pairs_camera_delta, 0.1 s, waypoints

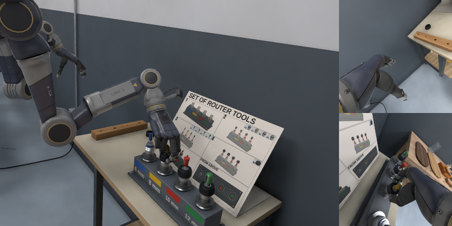R -10 131 806, -10 93 34, 55 34 -76, 35, tips 16 21 124, 24 71 126, 6 71 126, -10 42 56, -22 41 51. L -486 -182 1266, -11 94 34, -89 6 -46, 96, tips 15 12 123, 21 -106 124, 4 -106 125, -13 -107 122, -28 -104 102. Base. Camera 529, 11 -93 -34

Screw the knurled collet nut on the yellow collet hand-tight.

R: position x=-1 y=+0 z=+1 rotation rx=-2.9 ry=+20.5 rz=+8.0 grip=+2 thumb thumb_x=-1 thumb_y=-2 thumb_z=+0 index index_x=+0 index_y=+1 index_z=+0 middle middle_x=+0 middle_y=+1 middle_z=+0 ring ring_x=+1 ring_y=-1 ring_z=+1 little little_x=+1 little_y=-1 little_z=+1 | L: position x=+0 y=+0 z=+0 | base forward=+0 left=+0 turn_left=+0.0
